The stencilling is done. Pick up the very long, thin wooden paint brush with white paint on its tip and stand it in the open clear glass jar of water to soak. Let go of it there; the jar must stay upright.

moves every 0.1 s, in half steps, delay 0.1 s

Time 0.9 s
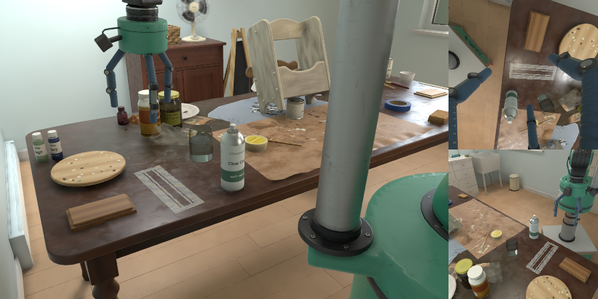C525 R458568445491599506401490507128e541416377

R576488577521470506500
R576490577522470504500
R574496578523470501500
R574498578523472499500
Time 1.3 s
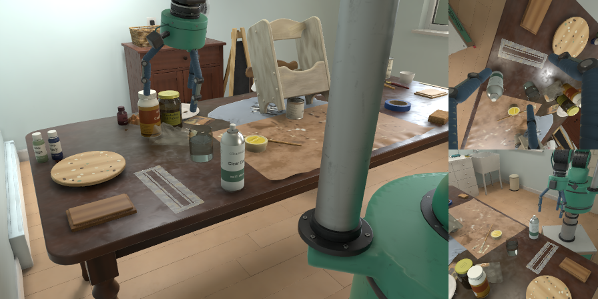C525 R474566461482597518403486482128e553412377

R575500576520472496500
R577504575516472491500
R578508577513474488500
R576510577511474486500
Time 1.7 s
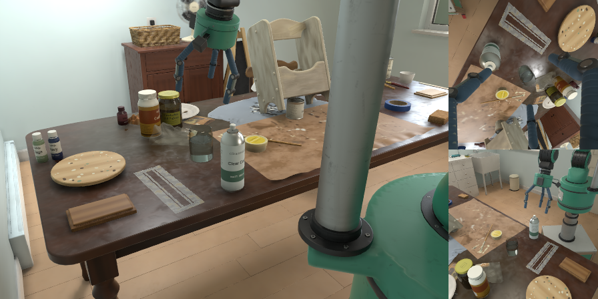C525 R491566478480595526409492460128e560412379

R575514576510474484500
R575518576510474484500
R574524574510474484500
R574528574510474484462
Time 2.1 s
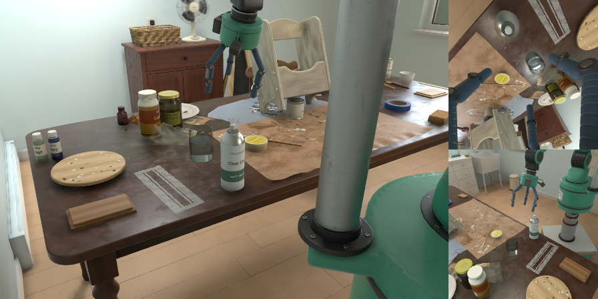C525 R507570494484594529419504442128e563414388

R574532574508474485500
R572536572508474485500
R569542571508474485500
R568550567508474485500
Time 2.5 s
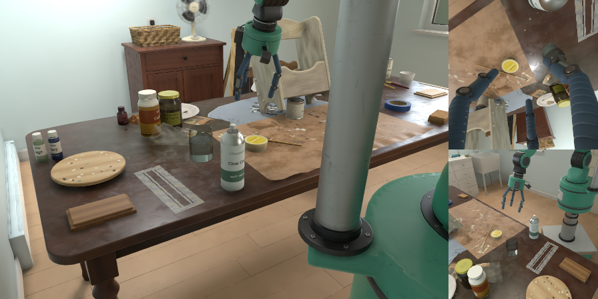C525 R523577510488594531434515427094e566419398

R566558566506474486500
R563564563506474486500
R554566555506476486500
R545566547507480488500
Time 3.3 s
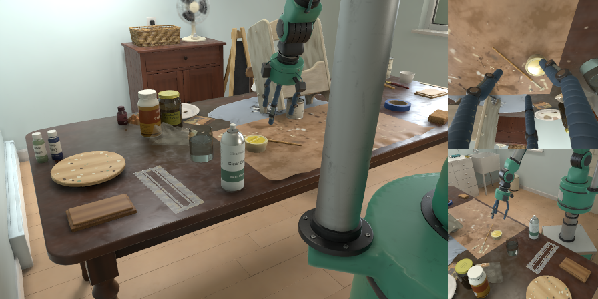C525 R544602531492594533462528412090e570436422

R506514505
R501506502
hold
hold
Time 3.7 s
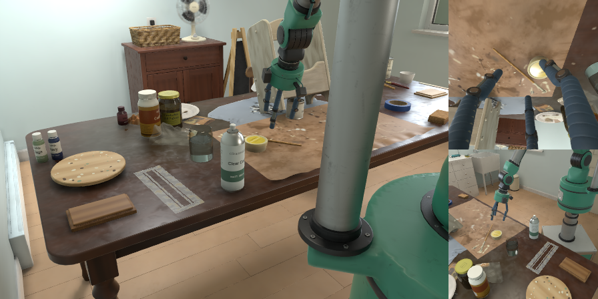C525 R545605532493594534462529412090e570439425

R502500501500500500460
R510508518496500499460
R515518537489500497460
R522532552480500496460
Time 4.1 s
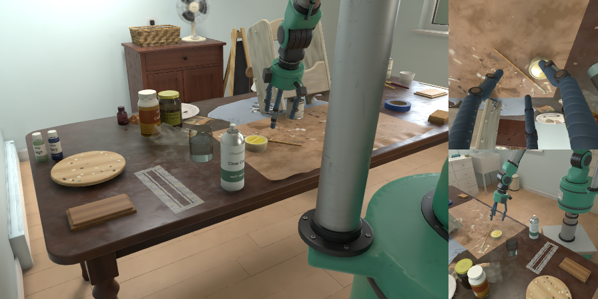C525 R546606535493595532462527412079e570440427

R527542556471500494477
R526556553467502493500
R522566544469502493500
R516568531475500495500
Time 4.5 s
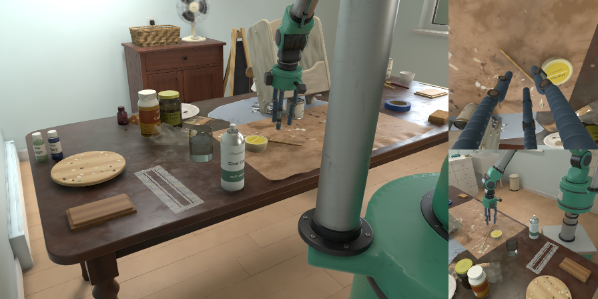C525 R552616546498599510462508408044e571455443

R511566522485500498500
R505556511
R502544506499500498500
R501528502
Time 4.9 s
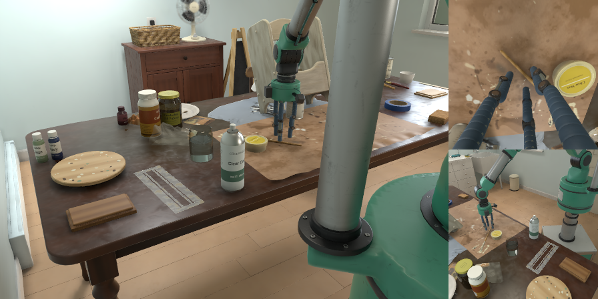C525 R554630550500600499462499407044e570472455

R500522500
R499510498
R500506500
hold
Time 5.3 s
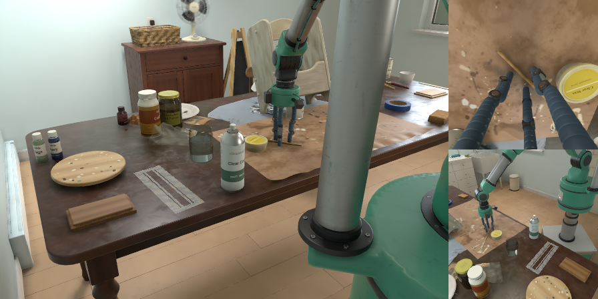C525 R554634551500600500462500407044e570475456

R502502499500500500490
R500502500500500500490
R500502500500500500490
Re506532471
R499502498500502500490
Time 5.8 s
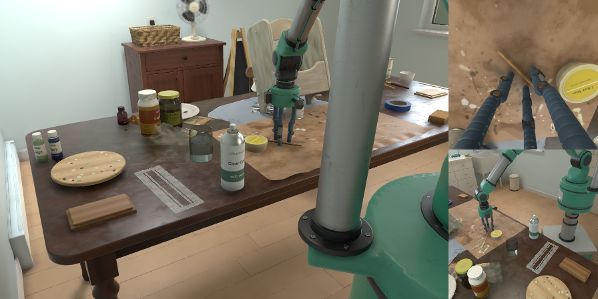C525 R554634551500600500463500407036e570475456

R501502498500502500490
R501500498500500500490
R500500500500500500490
R500500500500500500490
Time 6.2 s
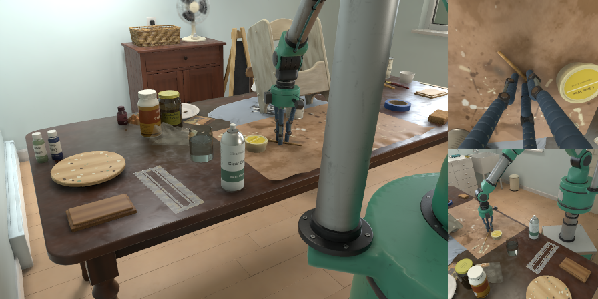C525 R554634550500600500462500408018e570475456

R500500500500500500484
Re503534476
Re503534476
Re503534476
Re503534476
Re503534476
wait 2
R500480500
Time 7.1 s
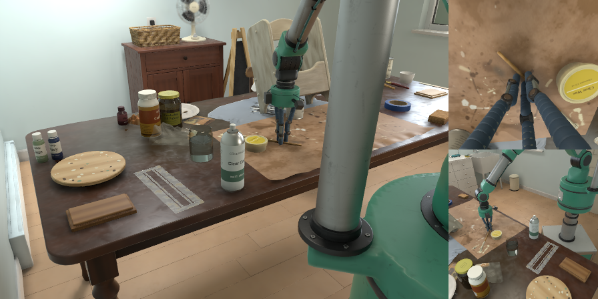C525 R554634551500600500462500408014e570475456

R498458501500498500500
R498432499501494496500
R496420499501490489500
R496416499502484480500
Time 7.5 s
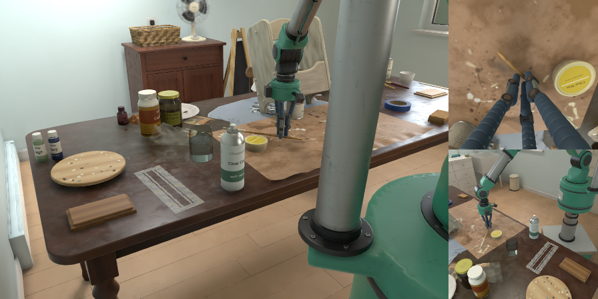C525 R554626550501600501464501407014e570469454

R493418498505480474500
R491420498504478472500
R487418498504476472500
R486422496504476472500
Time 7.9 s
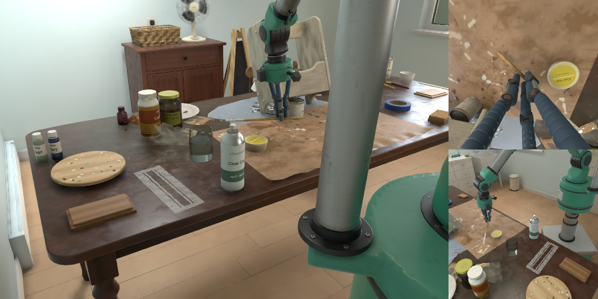C525 R552608550517598505478509403014e564459447

R484420496506478471500
R480420496506478471500
R475422495504476472500
R473426494504476472500
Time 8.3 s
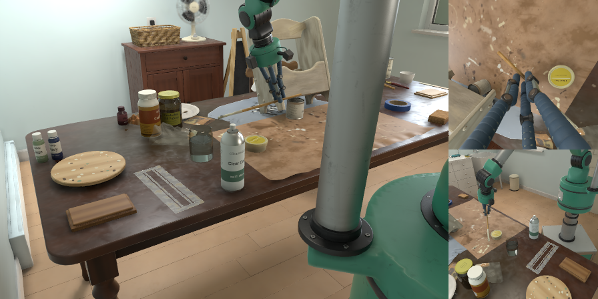C525 R549591549535593514498516401014e556450439

R469426493506478473500
R466428491506478473500
R462430491506478473500
R459434489504478472500
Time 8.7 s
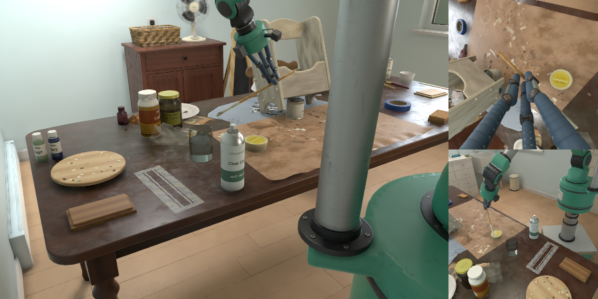C525 R542575548549583525519518403014e549444431

R455436489504478472500
R450440488506478473500
R446444487506476473500
R442448486505476474500
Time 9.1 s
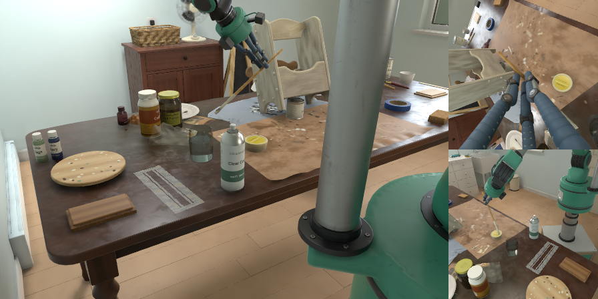C525 R532561545560571537538516409014e542441424

R437454486505478474500
R435462484506478473500
R432470481506478473500
R432478483505478475500
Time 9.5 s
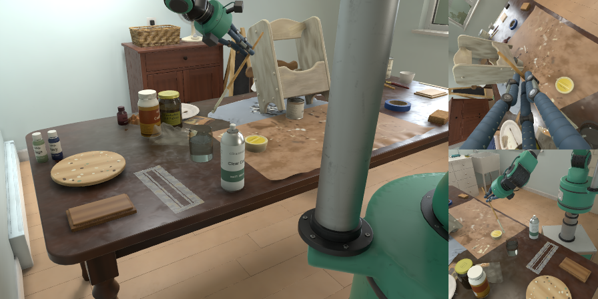C525 R519551542565557551556510418014e534440417

R435486484506480477500
R441494484505484482500
R448498486502488487500
R461502489502494491500
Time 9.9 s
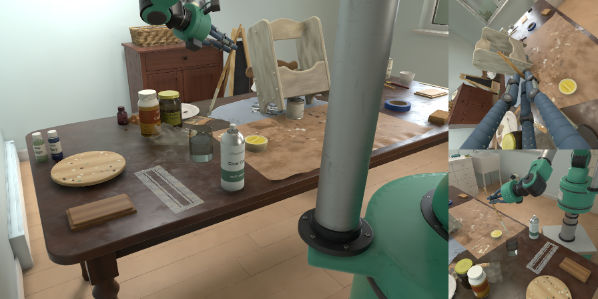C525 R504548538565544562568502427014e525442413

R474504491
R486502496500498500500
R496498499
hold
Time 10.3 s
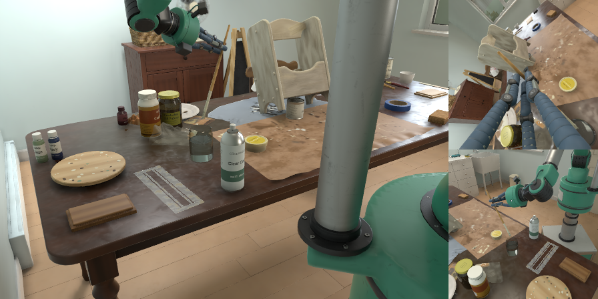C525 R498548536565541565571500429014e521444412

hold
R497520497
R494542493
R489564491
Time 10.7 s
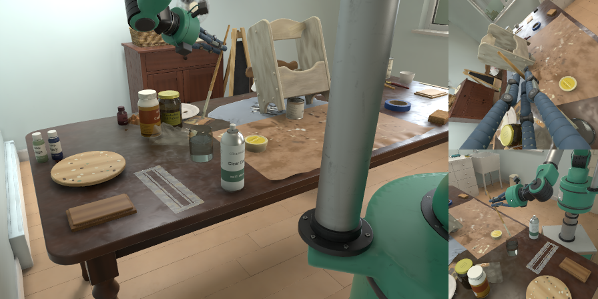C525 R498550536564541565571500429014e521445412

R488574489
R488582487
R486580488
R486570489
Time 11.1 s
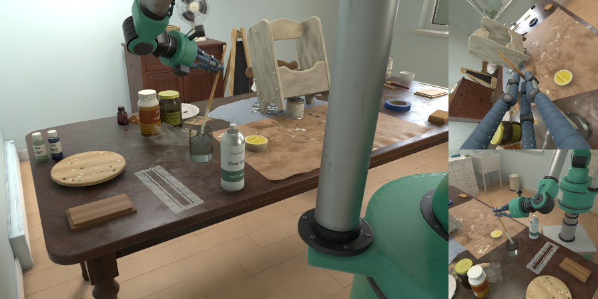C525 R495565534565541564571500429014e516454415

R489560491
R491548492
R494536493
R496522495
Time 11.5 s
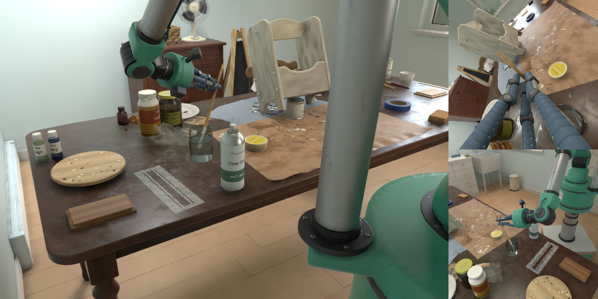C525 R493579532565541565571500429014e511462418

R499512496
hold
hold
hold
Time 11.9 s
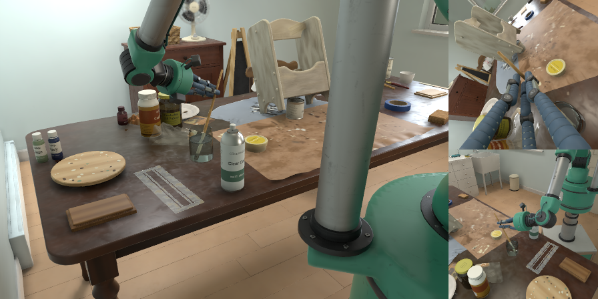C525 R492582531564541565571500430014e510464418

R500500500
R500500500500500500536
hold
hold
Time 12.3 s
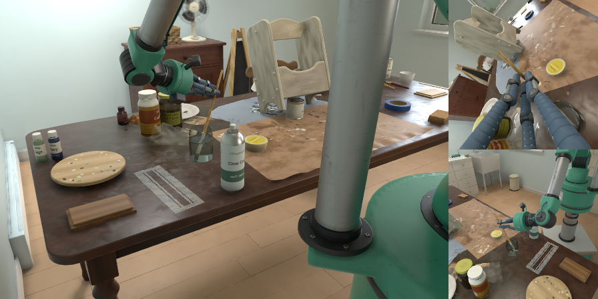C525 R492582531564541565571500430014e510464418

hold
hold
hold
hold
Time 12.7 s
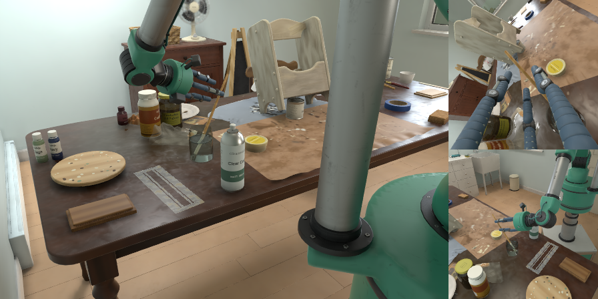C525 R492582531564541565571500430050e510464418

R494496495
R488490487
R476482476
R467472466500500500540
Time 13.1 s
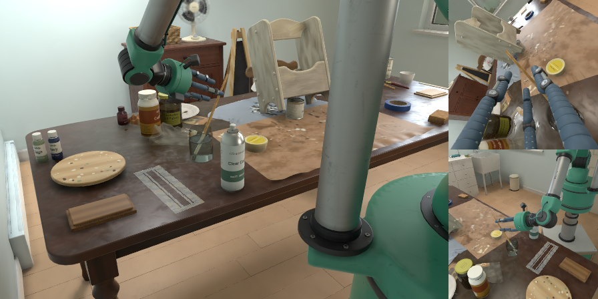C525 R491581530564541565571500430050e510463417

R453456454500500500540
R446442445500502500540
R448436447500500500540
R457442454499500498540
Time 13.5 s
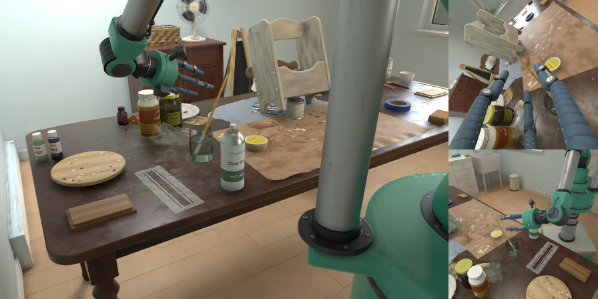C525 R481572520564541565571501430076e507458410

R467446466500502500538
R474456475500502500500
R484470482
R490480488
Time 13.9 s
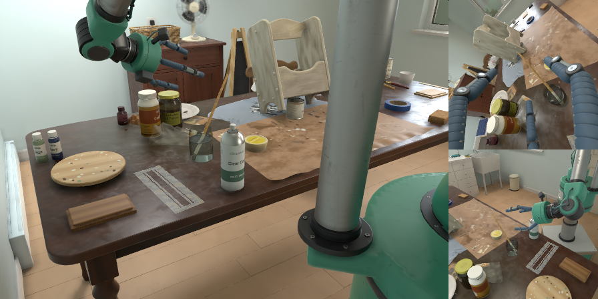C525 R473561512564541565571500430122e506452403

R494488495
hold
hold
hold
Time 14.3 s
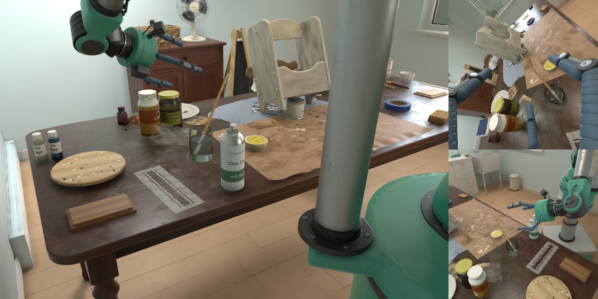C525 R472558511564541565571500429128e506451402

hold
hold
hold
hold
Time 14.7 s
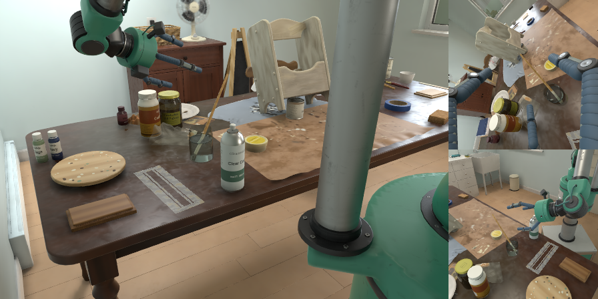C525 R472558511564541565571500429128e506451402

hold
hold
hold
hold
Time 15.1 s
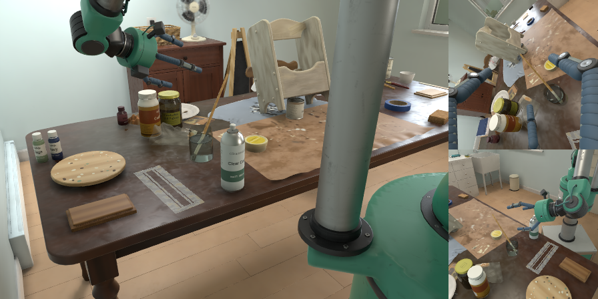C525 R472558511564541565571500429128e506451402

done
